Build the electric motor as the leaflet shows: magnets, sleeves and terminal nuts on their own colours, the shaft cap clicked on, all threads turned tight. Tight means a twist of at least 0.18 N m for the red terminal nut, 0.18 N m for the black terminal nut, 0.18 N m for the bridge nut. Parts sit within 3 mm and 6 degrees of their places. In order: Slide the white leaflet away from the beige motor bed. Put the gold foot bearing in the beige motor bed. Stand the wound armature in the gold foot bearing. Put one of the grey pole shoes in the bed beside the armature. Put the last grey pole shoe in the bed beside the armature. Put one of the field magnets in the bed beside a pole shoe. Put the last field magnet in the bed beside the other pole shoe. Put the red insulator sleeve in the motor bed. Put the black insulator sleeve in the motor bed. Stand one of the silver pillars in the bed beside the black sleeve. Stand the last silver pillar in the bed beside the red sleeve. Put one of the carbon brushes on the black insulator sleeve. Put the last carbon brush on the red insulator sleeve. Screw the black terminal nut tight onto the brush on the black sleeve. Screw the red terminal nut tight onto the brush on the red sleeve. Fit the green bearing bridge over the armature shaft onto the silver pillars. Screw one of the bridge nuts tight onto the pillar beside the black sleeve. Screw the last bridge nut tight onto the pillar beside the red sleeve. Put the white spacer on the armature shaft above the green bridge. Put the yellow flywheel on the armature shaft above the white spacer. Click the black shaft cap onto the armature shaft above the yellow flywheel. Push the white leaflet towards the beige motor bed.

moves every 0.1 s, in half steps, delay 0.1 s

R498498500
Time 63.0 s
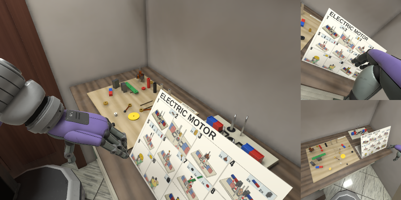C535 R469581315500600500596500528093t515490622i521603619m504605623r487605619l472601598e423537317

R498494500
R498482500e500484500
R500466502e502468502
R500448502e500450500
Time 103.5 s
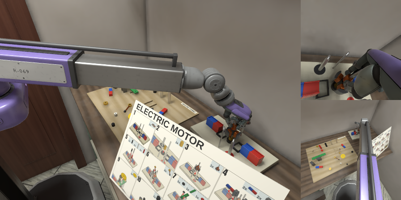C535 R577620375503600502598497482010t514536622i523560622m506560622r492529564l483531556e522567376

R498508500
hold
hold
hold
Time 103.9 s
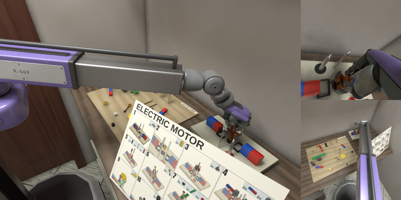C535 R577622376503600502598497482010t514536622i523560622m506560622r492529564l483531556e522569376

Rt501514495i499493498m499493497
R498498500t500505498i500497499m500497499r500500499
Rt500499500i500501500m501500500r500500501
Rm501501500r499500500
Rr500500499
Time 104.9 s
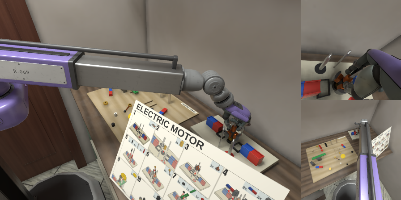C535 R577622375503600502598497482019t514531622i524565623m507565623r492529565l483531557e523569376

Rm500502500l500501509
R498490500t501499500m500499500r499501505
R498470500r500502504l500501507
R498444500r500501503l500501504
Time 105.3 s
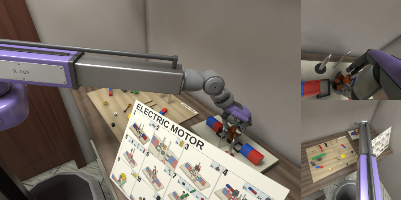C535 R577621375503600502598497482030t515525621i524570623m506571623r491530574l482531566e523569376

R498418500r500501502
R498408500l500501502
R498418500
R498442500
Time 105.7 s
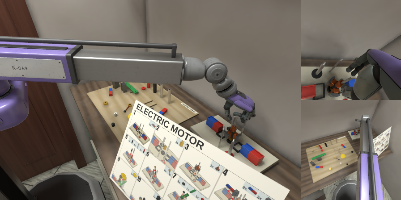C535 R577608375503600502598497482030t515525622i524570623m506570623r492531578l482532570e522558376

R498468500
hold
hold
hold
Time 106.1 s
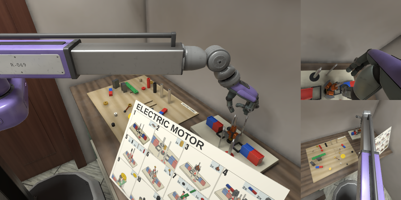C535 R577601375503600502598497482030t515525622i524570623m506570623r491531578l482532570e522551376

B500502500
B500511500
B499524500
R495496505500498500500 B498533500
B499529500
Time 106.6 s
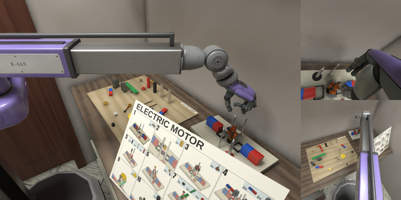C535 R575602379503600503598498482030t515525622i524570623m506570623r491531578l482532570e520551380

R498498498500500500500 B500515500
hold
hold
hold
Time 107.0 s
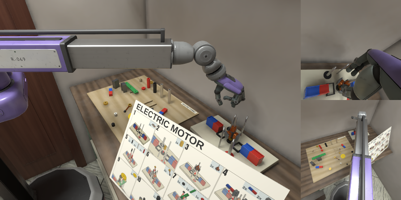C535 R571601386503600502598497482030t515525622i524570623m506570623r491531578l482532570e516551386

hold
hold
hold
hold
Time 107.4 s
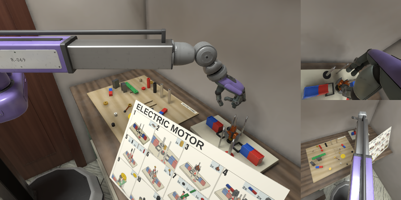C535 R571601386503600502598498482030t515525622i524570623m506570623r491531578l482532570e516551386

R474498519498506500500t500496500i500503499m500504500
R449498543496512499500t500493500i500507499m500507500
R424498565496516499500t500492500i500508500m500508500
R415498571494518499500
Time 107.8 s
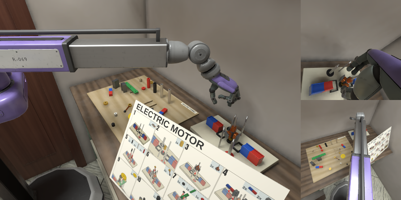C535 R565601391503600501597497478040t515521622i524575622m506575623r491531578l482532570e512551391

R403498579494520501500
R398500586492524500500
R395500590492524500500
R393502590494524501500
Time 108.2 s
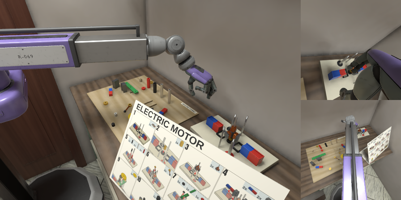C535 R547601406504600496593495464047t515517622i524579623m506579623r491531578l482532570e495552408

R393502590493524503500
R395504590493524503500
R397504590493524503500
R398506588493524503500
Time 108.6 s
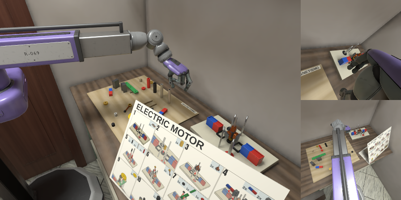C535 R527602423503600491587493450047t515517622i524579623m506579623r491531578l482532570e478553428

R400506585493524503500
R400508587493524505500
R400508585493522505500
R402510585493522505500
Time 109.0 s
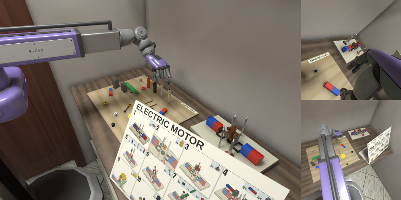C535 R508603439500599487578491438047t515517622i524579623m506579623r491531578l482532570e463554446

R405512582495522505500
R405512582495522505500
R407514580495522505500
R408518578495522505500
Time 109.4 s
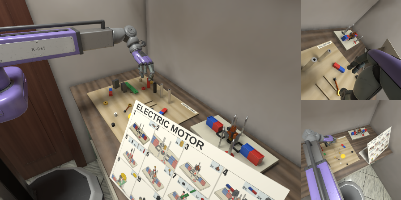C535 R490606455497598483568490428047t515517622i524579623m506579623r491531578l482532570e451556464

R410520576495522507500
R412522577495522507500
R414526575497520506500
R417534572497520506500
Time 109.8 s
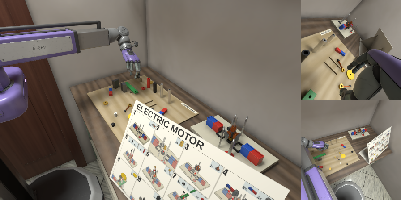C535 R473609469492598480558488419047t515517622i524579623m506579623r491531578l482532570e441560480

R422544567499518506500
R432550558499516506500
R449552543499512506500
R468548527497508504500
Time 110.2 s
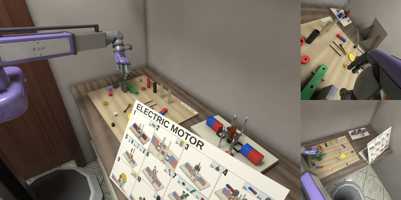C535 R458618481488597479549488413047t515517622i524579623m506579623r491531578l482532570e433567493

R488532510
R498514502500502502500
hold
hold
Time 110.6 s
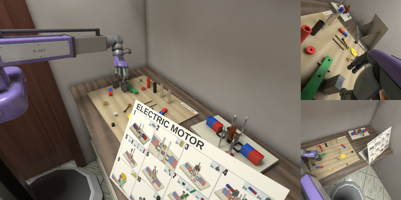C535 R456623484486597478546487412047t515517622i524579623m506579623r491531578l482532570e431573498

hold
R498498498
hold
R499498496
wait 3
R502518498502500500500
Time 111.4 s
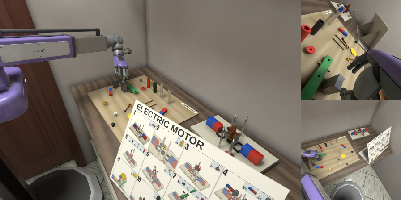C535 R456623484486597479546487412047t515517622i524579623m506579623r491531578l482532570e431573498

R502536498t500502500i500499500m500499500
R503546496502502502500t500505500i500496500m500495500
R501540496i500496500
R500524498i500495500m500495500
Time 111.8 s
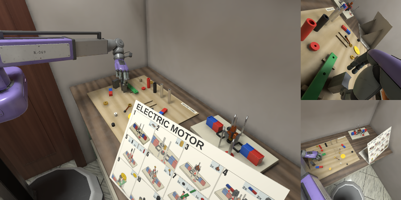C535 R456630484485597479546488412042t515520622i524577623m506576623r491531578l482532570e432578497

R500510498t500498500i500494500m500495500
Ri500494500m500495500
Ri500494500m500495500
Ri500494500m500495500
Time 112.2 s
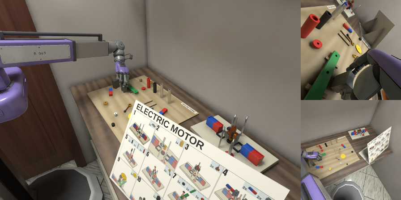C535 R456633484485597480546488412036t515519622i524570623m506570623r491531578l482532570e432581498

Rt500501500i500497500m500499500
R498498498t501510499i499495499m500497499r500500498l500500499
Rt502522495i499490498m500492497r500499496l501499497
Rt503531490i498485496m499486494l501499496
Rr500499496l502499496
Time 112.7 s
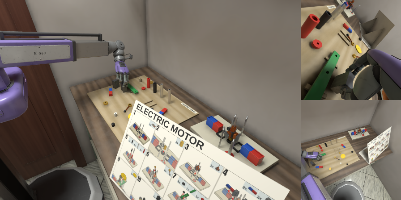C535 R456632484485597480546489412032t515520622i524567623m506568623r492531577l482532569e432580498

Rt503530490i498482495m499484494r500499496l502500496
Rr500499496l501500496
Rr500499496l501499496
Rt503531489r500499496l500499496
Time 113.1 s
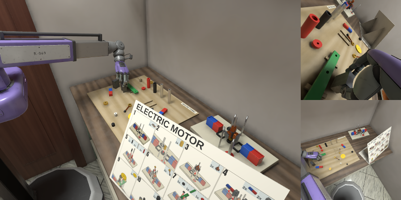C535 R456632484485597480546489412030t515521622i524566623m506567623r492530573l484531563e432580497

Rr500499496l500500496
R501486496r500499496
R503462496r500499496l500501498
R513442486500494498500
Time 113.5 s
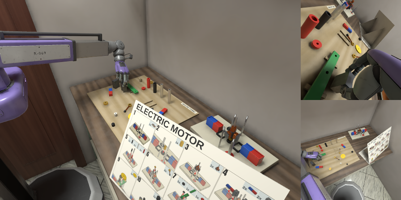C535 R456631484485597480546489412030t515521622i524566623m506566623r492528567l483531558e432580497

R530432473500488498500r500500497
R549438456500480500500
R563448445500476500500
R571460436500472500500
